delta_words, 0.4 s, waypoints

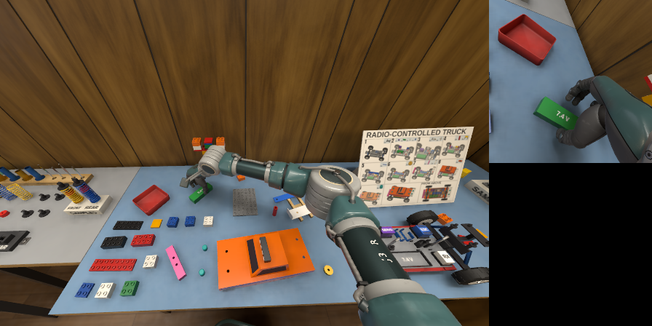R -183 524 424, 0 100 0, -78 0 62, 51, tips 15 14 124, 24 80 125, 7 80 125, -10 40 66, -21 39 59. Base. Camera 1390, 0 68 74, 100 0 0

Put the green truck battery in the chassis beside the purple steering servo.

R down 22 near 1 tipaway 0 open 1t500500500r500500500l500500500 B500500500
